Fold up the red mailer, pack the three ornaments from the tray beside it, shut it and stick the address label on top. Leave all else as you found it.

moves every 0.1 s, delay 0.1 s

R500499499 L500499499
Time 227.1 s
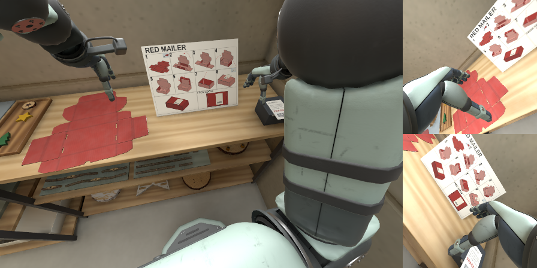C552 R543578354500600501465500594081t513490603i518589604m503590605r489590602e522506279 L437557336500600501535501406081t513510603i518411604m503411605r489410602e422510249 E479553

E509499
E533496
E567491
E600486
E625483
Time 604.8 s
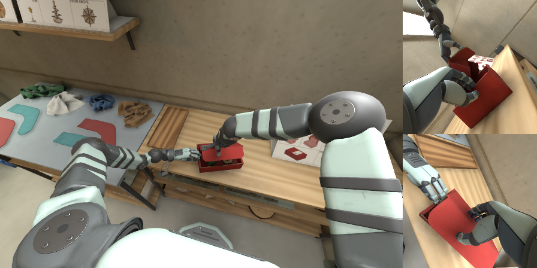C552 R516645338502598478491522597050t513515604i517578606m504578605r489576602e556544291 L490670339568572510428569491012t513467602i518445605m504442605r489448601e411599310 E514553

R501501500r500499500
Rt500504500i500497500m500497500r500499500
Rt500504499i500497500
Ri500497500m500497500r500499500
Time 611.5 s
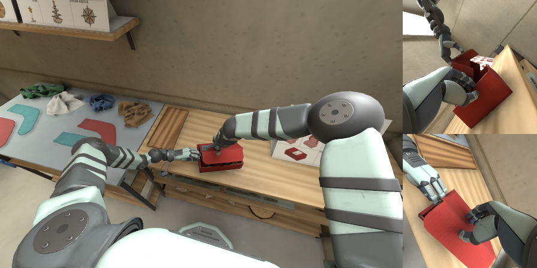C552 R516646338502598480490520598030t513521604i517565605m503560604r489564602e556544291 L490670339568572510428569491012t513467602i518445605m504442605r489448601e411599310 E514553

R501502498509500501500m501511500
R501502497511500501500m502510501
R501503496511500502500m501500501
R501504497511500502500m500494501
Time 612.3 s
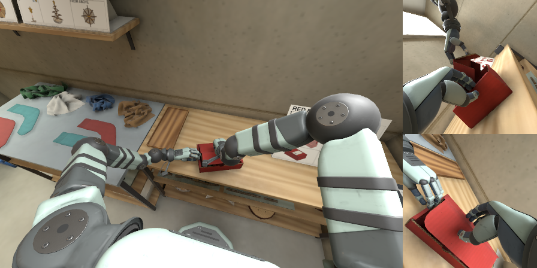C552 R516648337499599511491489599032t513520603i517565605m504565605r489564602e556546292 L490670340568572510428569491012t513467602i518445605m504442605r489448601e411599310 E514553

R501507498512500502500
R501508498512500501500e498516505
R501509499512500501500
R501511500514500502500
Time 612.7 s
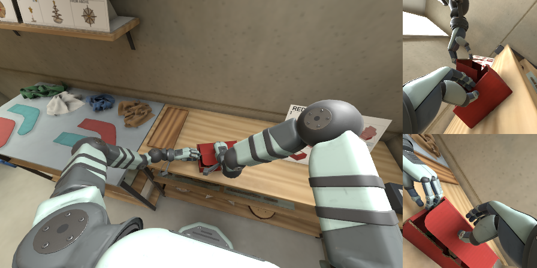C552 R516650336498596527491473596033t513520604i517565605m504565605r489564602e555550294 L490669340568572510428569491012t513467602i518445605m504442605r489448601e411599310 E514553

R501513501517500502500
R501515501518500502500
R501515501516500502500
R501511502510500501500
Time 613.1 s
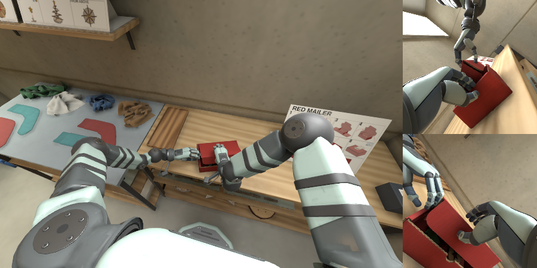C552 R516655337495587548492451587034t513518604i517565605m504565605r489564602e552561296 L490669340568572510428569491012t513467602i518445605m504442605r489448601e411599310 E514553

R501506503505500500500
hold
hold
hold
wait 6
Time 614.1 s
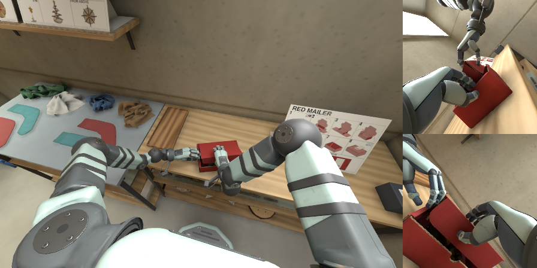C552 R516657337495584554492446584034t513518604i517565605m504565605r489564602e550566297 L490669340568572510428569491012t513467602i518445605m504442605r489448601e411599310 E514553

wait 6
R501502502501501500500
R501506500505501501500
R501511499510500501500
R501513498512500501500
R501513497510500501500i500501500
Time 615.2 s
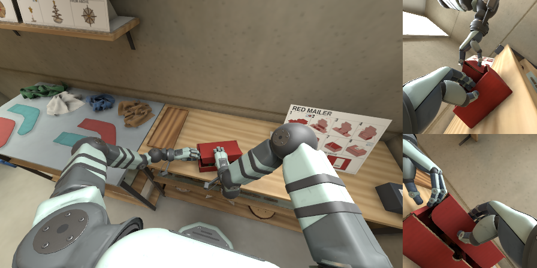C552 R516659336494580559492440580034t512518604i517565605m504565605r489564602e549571297 L490669340568572510428569491012t513467602i518445605m504442605r489448601e411599310 E514553

R501509498501500500500i501501500m499498500
R501505499490500499500m499497499
R501502500483500498500i501499500m499496499r500499500
R501502500481500498500i500497500m500494499r500498500
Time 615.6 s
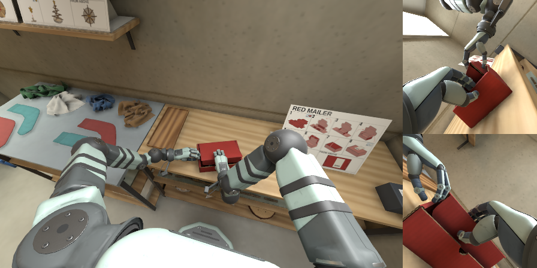C552 R516662335494579561492439579036t512518604i518567605m503566605r489564602e548574297 L490669340568572510428569491012t513467602i518445605m504442605r489448601e411599310 E514553

R501503500480501498500i500495500m500491499r501497501
R501505499479501498500e511480498
R501506499479500498500i499499500m501498500r500501500e512483498 L502509499
R501504499481499498500
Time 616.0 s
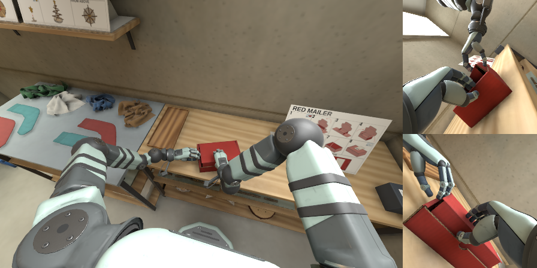C552 R517663334497593538492462592034t512517604i518564605m503564605r490562603e552565297 L490670340569572510428569491012t513467602i518444605m504441606r489448601e412599310 E514553

R501505498483500498500i500502500m502502501
R500507498485500499500
R501505499491500499500
R501502500496500500500m499499500
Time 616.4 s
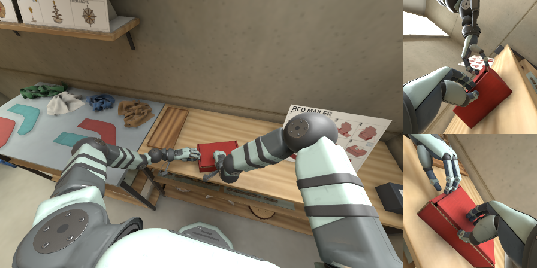C552 R517665332499599514491486599032t513520604i518565605m505566606r490564602e554560296 L490670340568572509428569491012t513467602i518445605m504442606r489448601e411599310 E514553

Rm498497499
Rm497496499
Rm498495498
hold
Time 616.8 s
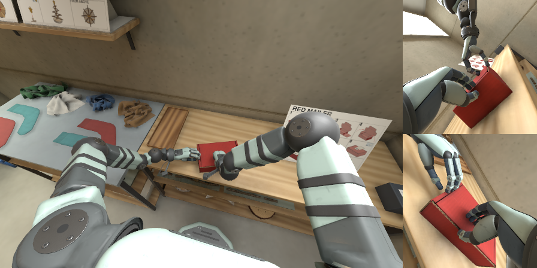C552 R517666332499599510491490599032t513520604i518565605m503564605r489564602e554560296 L490670340568572509428569491012t513467602i518445605m504442606r489448601e411599310 E514553

Ri499501500m500499500
R501502500m501502501
R501504500m501503501
R501506500
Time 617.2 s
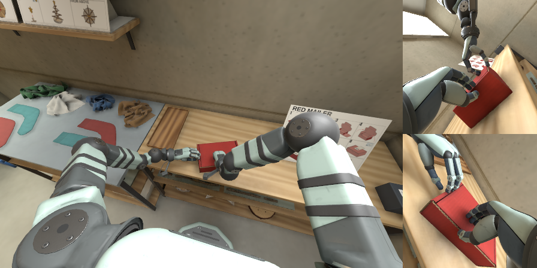C552 R517666332499599510491490599031t513520604i517565605m503562605r489564602e554560296 L490670340568572509428569491012t513467602i518445605m504442606r489448601e411599310 E514553

R501506500
R501506500i500501499m501501500
R501500500 L501500500500500500500
Ri501501500m501502501
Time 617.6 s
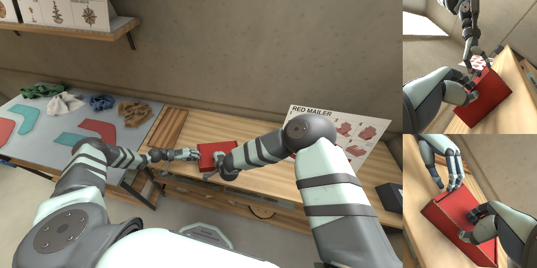C552 R517667333499599511491489599032t513520604i517565605m504564604r489564602e554562296 L490670340568572510428569491012t513467602i518445605m503442606r489448601e411599310 E514553

Rm501502502
hold
Ri500499501m500503502
Rm499504502
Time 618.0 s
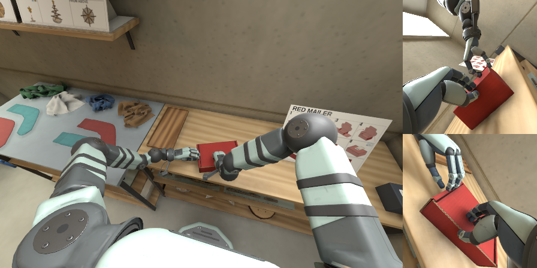C552 R517667332499599510491490599033t513520604i518566605m505564605r489564602e554561295 L490669339569572510429570491009t513467602i518448605m503445605r489448601e411599309 E514553

R501498499m498504501 L500499499t500501500i500503500r500499500
R501491499 L500492499t500505501i500499500m500500499r500497501
R501480498m498503499 L499483497t499511502i500494501m500496500r500493501
R501467496501500500500m500498499 L497475492500500502500t499512502i500491501m500493501r500493501
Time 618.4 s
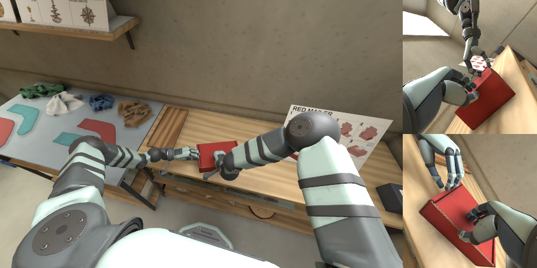C552 R517664331499599510491490599034t513520604i518565606m503568607r489564602e554559294 L490667339569572509428569491010t513470603i518448605m504447604r489447602e410598309 E514553

R503457495502500500500m501497499 L495472487
R506451498504500500500 L494472485499500503500
R508449501506500501500 L494477486
R509449503507500501500m500499500 L497487492
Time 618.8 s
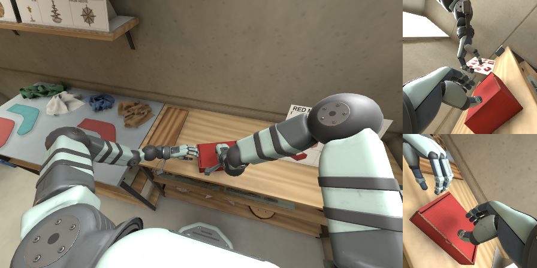C552 R518646331499599514491485599032t513520604i518565606m503565605r489564602e556546291 L488656334566575509426567490027t512480605i518440606m503440606r489441603e404586309 E514553

R508452503506500501500
R507458503505500500500e513474482
R506469502504500500500
R503484500
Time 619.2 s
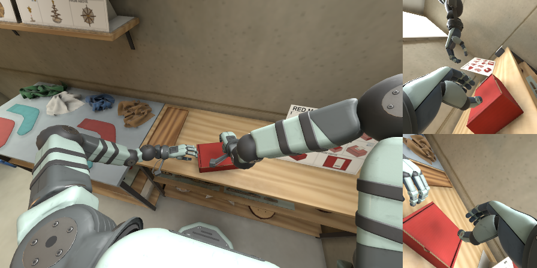C552 R521627333498597523491477597032t513520604i518565606m503564605r489564602e562531282 L487654333566575509426566490028t512480605i518440606m503440606r489441603e401583307 E514553

R501495499
hold
hold
B500499500
B501494500
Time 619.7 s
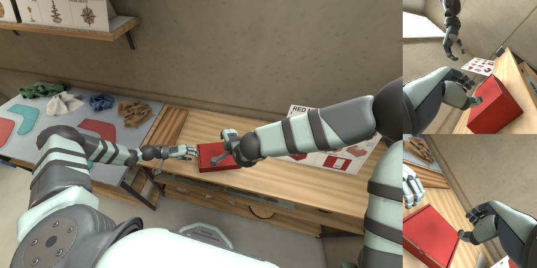C552 R521625333498597524491476597032t513520604i518565606m503564605r489564602e563529280 L487654333566575508426566490028t512480605i518440606m503440606r489441603e401583307 E514553

B502486499
B504477498
B505468498
B506460497
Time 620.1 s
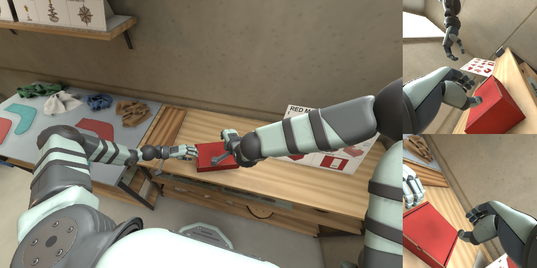C552 R522625333498597524491476597032t513520604i518565606m503564605r489564602e565529280 L488655333566574508426567490028t512480605i518440606m503440606r489441603e403583308 E514553

B507454497
B508448496
B509442496
B510437496
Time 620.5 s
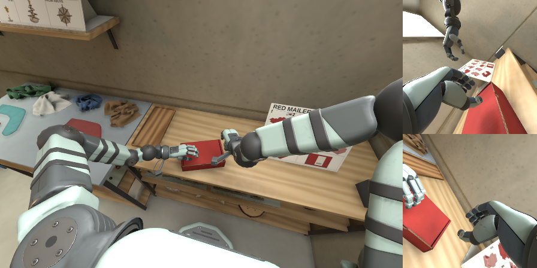C552 R522625333498597524491476597032t513520604i518565606m503564605r489564602e564529280 L488654333566575508426567490028t512480605i518440606m503440606r489441603e402583308 E514553

B511433496
B511430495
B511429495
B511429495
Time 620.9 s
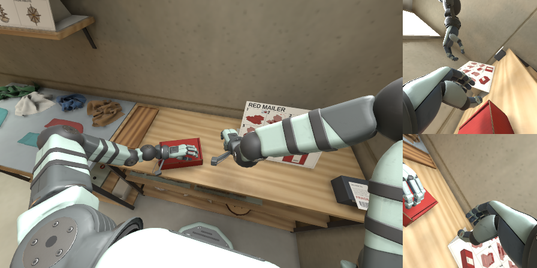C552 R522625333498597524491476597032t513520604i518565606m503564605r489564602e564529280 L487654333566575508426566490028t512480605i518440606m503440606r489441603e402583307 E514553

B511429495
B510430495
B510432495
B510437495
